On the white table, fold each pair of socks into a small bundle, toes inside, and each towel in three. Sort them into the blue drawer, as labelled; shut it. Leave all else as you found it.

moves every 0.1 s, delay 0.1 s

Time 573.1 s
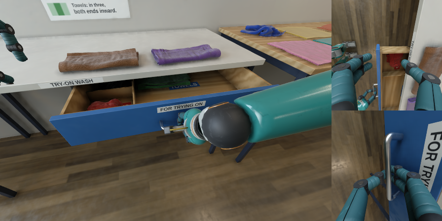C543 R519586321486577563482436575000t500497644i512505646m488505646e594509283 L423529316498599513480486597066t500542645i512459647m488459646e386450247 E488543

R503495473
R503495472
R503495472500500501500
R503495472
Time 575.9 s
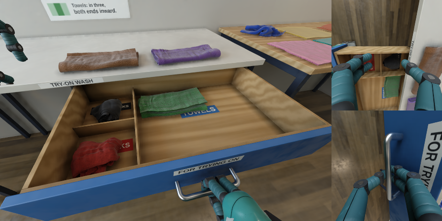C543 R529586274486577563483436575000t500497644i512505646m488505646e605524261 L423529316498599513480486597066t500542645i512459647m488459646e386450247 E488543

hold
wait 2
E499508
E495528
E491549
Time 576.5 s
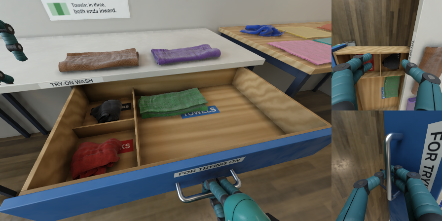C545 R529585275486577563482436574000t500497644i512505646m488505646e605523262 L422529316498599513479486597066t500542645i512459647m488459646e386449247 E488545

E489558
E491545
hold
hold
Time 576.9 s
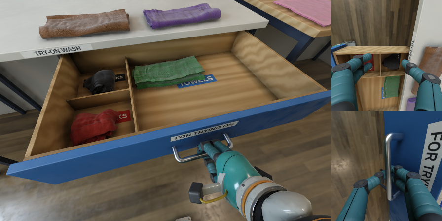C556 R527582278484577562480436574000t500497644i512505646m488505646e603520268 L419525316497599513476486596066t500542645i512459647m488459646e386445245 E486556

hold
hold
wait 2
R500500499500500500500
hold
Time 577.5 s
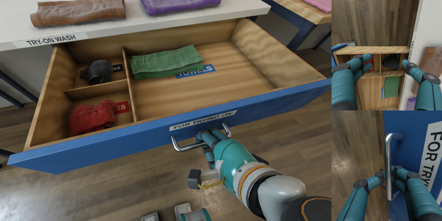C557 R527582279483577562479436574000t500498644i512505645m488504646e603520269 L419525316497599513475486596066t500542645i512459647m488459646e386445245 E486557

R500498498t500518488m500484491
hold
R500500500
hold
